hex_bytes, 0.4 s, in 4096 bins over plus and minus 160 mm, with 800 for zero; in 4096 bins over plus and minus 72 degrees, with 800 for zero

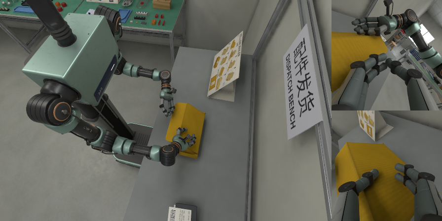R 50 903 333, 46 60 66, 65 27 -71, 33, tips 0 -26 146, 12 25 146, -12 25 147. L -67 864 446, 2 19 -98, -75 -65 -14, 0, tips 0 6 146, 12 -8 147, -12 -5 147. Base. Camera 1076, -8 88 47, 100 9 0

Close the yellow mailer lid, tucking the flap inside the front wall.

7F87FE7FD800800800B9B8008008008008008008008008007106F08DC7E87F98AAFFC8007797C380084B7D88008667D6800800800
